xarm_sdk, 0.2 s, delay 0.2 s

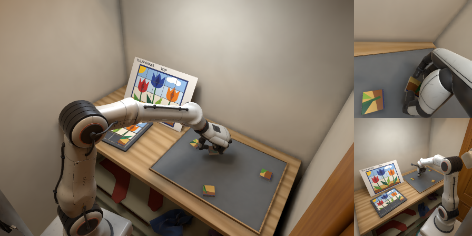R 589 -315 50, 12 4 -99, 48 -88 2, 25, tips 23 34 155, 24 96 157, 9 64 89, -14 61 80, -31 59 72. Base. Camera -213 -435 858, 73 28 -62, 39 -92 4
arm.set_servo_cartesian([589.3, -315.0, 50.4, 178.7, -7.1, 28.6])
arm.set_gripper_position(156)
arm.move_thumb(23.4, 33.6, 155.2)
arm.move_index(23.8, 95.7, 156.9)
arm.move_middle(9.0, 64.1, 88.7)
arm.move_ring(-14.3, 61.1, 79.6)
arm.move_little(-31.5, 59.5, 72.1)
base.move(0.0, 0.0, 0.0)

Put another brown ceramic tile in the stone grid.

arm.set_servo_cartesian([567.5, -214.5, 49.9, 179.7, -7.0, 40.1])
arm.set_gripper_position(60)
arm.move_thumb(23.9, 40.7, 152.8)
arm.move_index(24.9, 88.3, 154.3)
arm.move_ring(-14.4, 61.4, 79.4)
arm.move_little(-31.0, 59.5, 72.0)
